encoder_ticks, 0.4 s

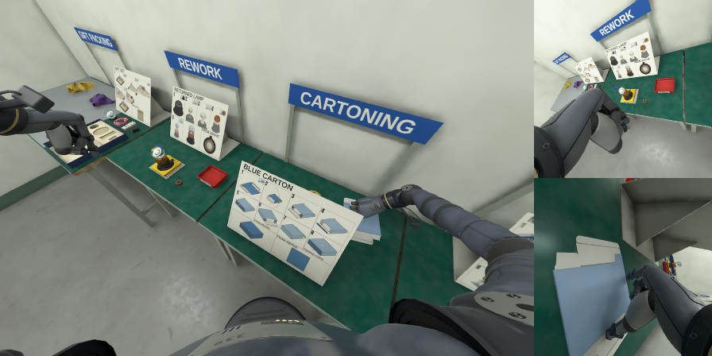R joints 28 60 -52 59 124 -64 -145, 470 -432 10, 41 10 -90, -27 96 -1, 73, tips 13 -12 123, 14 108 123, 6 44 75, -10 40 66, -21 39 60. L joints 46 67 -13 117 68 -98 30, 485 372 423, 0 0 -100, -100 0 0, 0, tips 21 -44 80, 17 -48 125, 6 -43 75, -10 -40 66, -22 -39 60. Torso joints 804. Base. Head -6 50. Camera 127 -7 711, 64 -7 -77, -10 -99 0
2371,2725,1453,2722,3459,1321,400,73,13,-12,123,14,108,123,6,44,75,-10,40,66,-21,39,60,2576,2808,1896,3382,2824,937,2394,0,21,-44,80,17,-48,125,6,-43,75,-10,-40,66,-22,-39,60,804,0,0,2048,1981,2617

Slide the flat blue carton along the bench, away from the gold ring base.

2199,2834,1516,2839,3580,1469,426,70,18,-12,124,17,103,125,6,44,74,-10,40,66,-21,39,60,2579,2806,1894,3382,2822,935,2395,0,21,-45,80,17,-48,125,6,-43,75,-10,-40,67,-22,-39,60,804,0,0,2048,1981,2617
